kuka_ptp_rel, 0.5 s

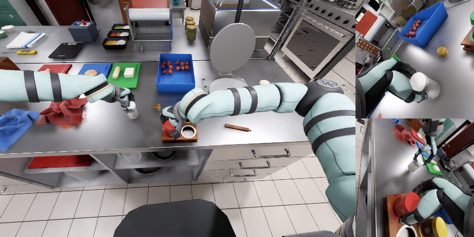R joints 79 47 -74 122 70 -77 82, 431 -12 936, 0 0 -100, 78 62 0, 62, tips 13 1 105, 18 76 106, 3 76 106. L joints 97 60 -102 105 -138 51 -122, 555 157 929, 0 0 -100, -97 26 0, 40, tips 12 -12 105, 18 -66 106, 3 -64 105. Torso joints 250. Base. Head -6 46. Camera 135 -7 1368, 60 -7 -79, -10 -100 1

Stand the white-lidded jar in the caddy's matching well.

R: PTP_REL {A1 3.97, A2 6.17, A3 2.91, A4 4.41, A5 7.31, A6 -2.19, A7 2.82}
R: GRIP(62.7)
L: PTP_REL {A1 5.59, A2 2.49, A3 0.81, A4 2.25, A5 6.70, A6 2.79, A7 -5.11}
L: GRIP(25.6)
